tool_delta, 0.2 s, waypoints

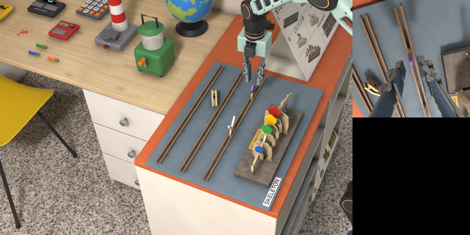R 158 1171 1260, 1 100 0, 89 0 -45, 26. Base. Camera 1277, -7 73 68, 100 9 0

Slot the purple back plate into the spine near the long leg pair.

R500500507501500500500 B500500500
